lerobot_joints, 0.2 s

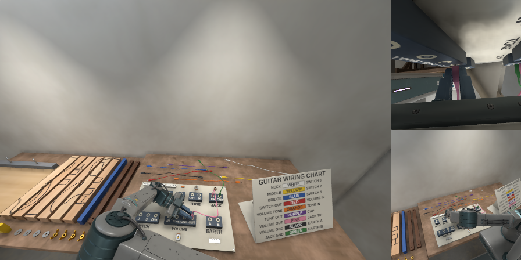R joints -84 70 -49 101 13 79 132, 341 198 57, -23 -84 -49, 96 -27 0, 10. Torso joints 586. Base. Camera 12 155 769, 85 5 -53, 6 -100 0
{"j1.pos": -84.2, "j2.pos": 69.9, "j3.pos": -49.1, "j4.pos": 101.1, "j5.pos": 13.3, "j6.pos": 79.2, "j7.pos": 132.3, "grip.pos": 9, "t1.pos": 585.7, "forward.pos": 0.0, "left.pos": 0.0, "turn_left.pos": 0.0}

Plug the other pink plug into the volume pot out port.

{"j1.pos": -84.0, "j2.pos": 70.6, "j3.pos": -48.5, "j4.pos": 101.7, "j5.pos": 14.1, "j6.pos": 77.4, "j7.pos": 132.4, "grip.pos": 0, "t1.pos": 584.9, "forward.pos": 0.0, "left.pos": 0.0, "turn_left.pos": 0.0}
